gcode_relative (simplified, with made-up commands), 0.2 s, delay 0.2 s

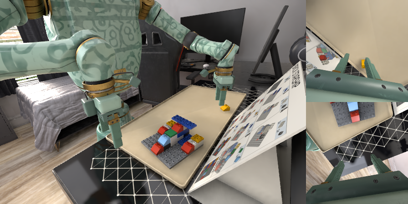R 401 -199 136, -1 0 -100, 99 -10 -1, 80. L 469 300 78, -1 0 -100, -66 75 0, 47. Base. Camera 730 -321 372, -69 59 -42, 67 74 -7

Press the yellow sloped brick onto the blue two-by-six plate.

T2 G91 G1 X1.3 Y19.7 Z-6.1 A-0.3 B0.2 C4.0 S47.4
